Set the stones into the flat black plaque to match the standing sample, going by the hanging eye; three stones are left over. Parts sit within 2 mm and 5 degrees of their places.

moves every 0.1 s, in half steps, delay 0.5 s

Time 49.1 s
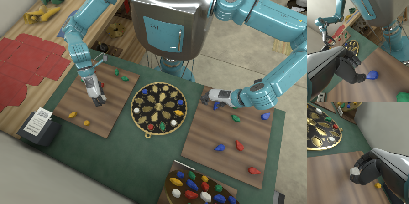C566 R430669328499600500515500401027t516524624i521566625m504566626e391644413 L555669317500600500589501455035t515478624i522429625m504428625e625614351

R617500484500498500500 L593502476500528498500
R617504484500496500500e577498444 L593502476500528498500
R611510485e574498452 L593502478498528498500
R593520488500498498500 L585504480498526498500
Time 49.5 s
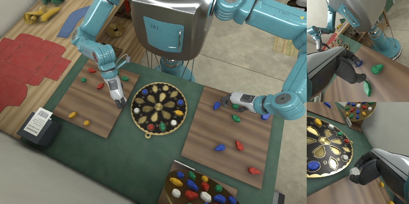C566 R455669325500600500517500402027t516524624i521566625m504566626e402648399 L575669313499600501579501438035t515478624i522429625m504428625e627612354

R572528492500498498500 L573506482500522498500
R544528494 L551506486500516496500
R522522497 L530504491500510496500
R508512500 L512502497
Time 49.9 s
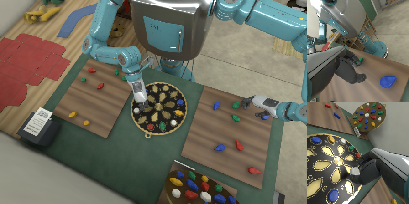C566 R480670322499600501519501402027t516524624i521566625m504566626e418649387 L595669308499600501565501424035t515478624i522429625m504428625e626613353

L504502498
hold
hold
hold
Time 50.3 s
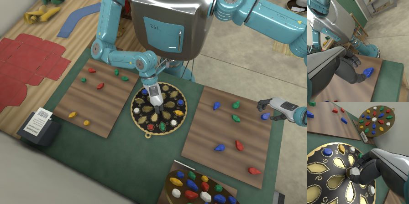C566 R493675320500600501520501402027t516524624i521566625m504566626e430650382 L608670305499600501553501415035t515478624i522429625m504428625e624614350

R498502500 L504512500498500500500
R498506498498502502500 L508524500498498500500
R498510498 L506532500
R500512500500502500500 L502530500
R500510500 L500518500
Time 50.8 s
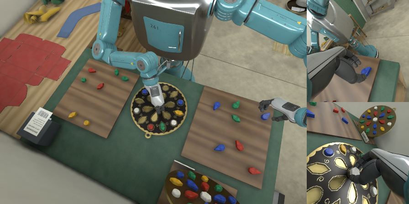C566 R493676320500600501520501402027t516524624i521566625m504566626e430651382 L609670305500600501553501415035t515478624i522429625m504428625e624615350

R500504500 L500506500
hold
hold
Rt501510498i499496499m500495498
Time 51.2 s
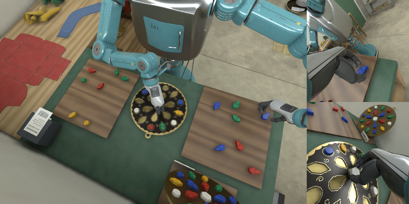C566 R493677320499600500519500402027t516524624i521566625m504566626e430652382 L610675305500600500553500415035t515478624i522429625m504428625e624615350

Rt501505499i500498500m500498499 L498500498t500496500i500504500m500505500
Rt500499500i501500500m500499500 L494500496
Ri500501500m500501500 Li500504500m500505500
Rt500498500i500501500m500502500 Lt500497500i500504500m500505500
Rt500498500i500502500m500503500 Lt500497500i500504500m500505500
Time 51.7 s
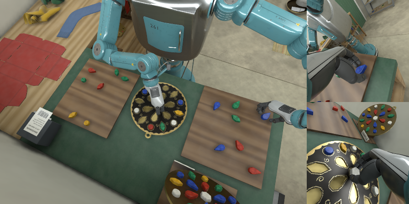C566 R493678320500600500519500402027t516524624i521566625m504566626e430652383 L610677305500600500553500415035t515478624i522429625m504428625e624616350

Rt500497500i500503500m500503500 Lt500497500i500504500m500505500
Rt499493500i500507500m500509500 Lt500496500i500504500m500505500
Rt499493500m500510500 Lt500501500i500505500m500500499
R500496500t499493500i500506500m500509500 Lt500497499i499501499m500501499
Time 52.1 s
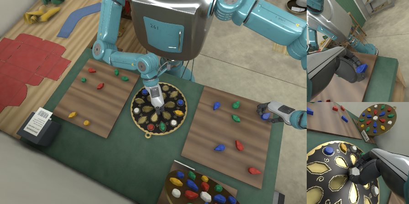C566 R493678320500600500519500402029t516523624i522567625m504566625e430652383 L610677304500600500553500415027t515475624i522432625m504433625e623616349

R500484500i499505500m500506500 Lt500492498i499503498m500502498
R494468498t500501500i499502500m500501500 L500494500t501490498m500503499
R484458495t500503500i500499500m500497500 L498484500t500493498i500503499
R468462492 L490474502500498500500t500494499
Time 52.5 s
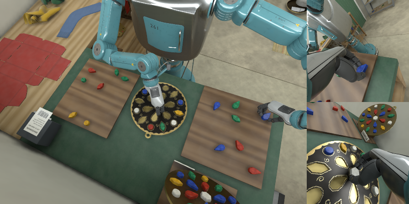C566 R493678320500600500519500402035t516521624i522571625m504570625e430652383 L610677304500600500553500415021t516473624i522436625m504437626e623616349

R450474490500498500500t500502500m500497500 L474466501500496500500
R437488487 L448468499500492500500e502486502
R427496484 L418480500500486500500
R421500482 L394490503500482500500
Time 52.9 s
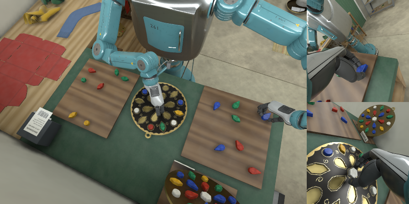C566 R493675320500600500519500402049t515515624i521577625m504579625e430651382 L610676304500600500553500415020t515472624i521437625m504437625e623616349

R421502482500498500500 L378498504502480500500t500493498i500504499
R421500482 L368500504502480502500t500492498i500505499m500504499
R419500482 L366500503500480502500t501491498
R419500482 L366500503500478502500
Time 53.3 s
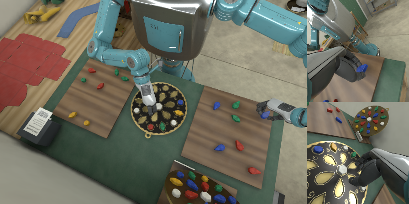C566 R484669318500600500520500402043t515518624i521575625m504576625e424648382 L604670304500600500556500417020t515472624i521437625m504437625e624614350

R421500482500498500500e461484520 L366500503500478502500t501490498i499506499m500505499e466510464
R421500482 L364500503500478502500
R419500482 L364500503500478502500
R421502482 L366502503500478502500
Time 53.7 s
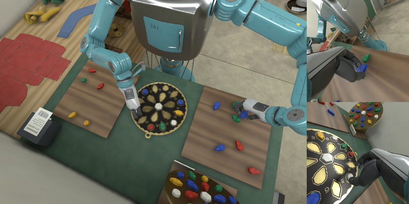C566 R467669314500600500521500402043t515518624i521575625m504575625e415647387 L580669305501600500566499425020t515472624i521437625m504437625e621615347

R421500482500498500500 L366502501500480502500
R421500484 L366500501500480502500e430510455
R421500482 L364500503500478502500e424506456
R421500482500498500500 L366502503500478502500e418508460
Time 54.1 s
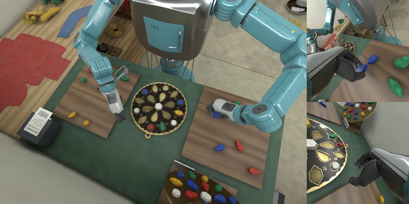C566 R450669311500600500522500402043t515518624i521575625m504575625e407644391 L552669306501600500577499436019t515472624i521437625m504438626e614618340

R421502482 L368508502500478502500e412510466
R425504484 L382514502498480502500
R435504487 L402524501498484502500
R448506489 L432530501498490502500
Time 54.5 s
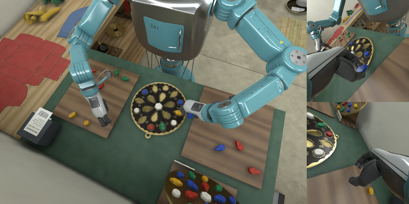C566 R434669307500600500523500403043t515518624i521575625m504575625e402642394 L524669306501600501586500448019t515472624i521437625m504438626e601621330

R466506492 L462528500500494500500
R482504495 L484518499
Lt500493498i500504499m500504498
L498504500498500502500
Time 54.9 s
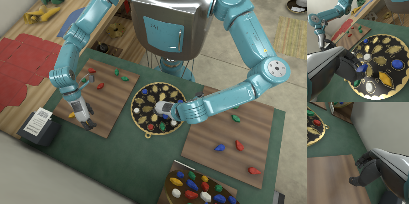C566 R417669303500600500524500403043t515518624i521575625m504575625e400638395 L498670307500600501592500462019t515472624i521437625m504438626e584623323

hold
L500500500m501503499
Rt500502500i500498500m500498500
R502506500500504500500t500504500i500496500m500496500 L500500500500504500500
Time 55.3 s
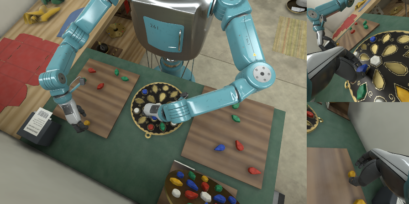C566 R409671302500600500524500403043t515518624i521575625m504575625e400637394 L488675307501600501594500467019t515472624i521437625m504438626e576625321

R502512500500508500500t500504500m500496500 L498500500500508500500
R502516500500512500500t500502500i500499500m500499500 L496502500500510500500
R502516500500512500500t500505500i500497500m500499500 L498504500500510500500
R502522500t500499500i500501500 L500510500
